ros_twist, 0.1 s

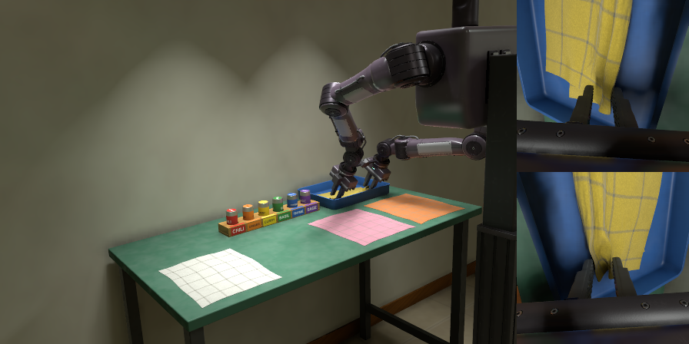R 603 -180 857, 50 0 -87, 87 0 50, 24. L 604 8 857, 50 0 -86, -86 1 -50, 24. Base. Camera -781 1271 1412, 82 -53 -23, -55 -83 -6

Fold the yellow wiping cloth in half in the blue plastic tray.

right_twist: {linear: {x: -0.047, y: 0.003, z: 0.049}, angular: {x: -0.02, y: 0.03, z: 0.00}}
right_gripper: {position: 0.027}
left_twist: {linear: {x: -0.048, y: 0.008, z: 0.049}, angular: {x: 0.00, y: 0.00, z: 0.00}}
left_gripper: {position: 0.027}
cmd_vel: {linear: {x: 0.000, y: 0.000}, angular: {z: 0.00}}
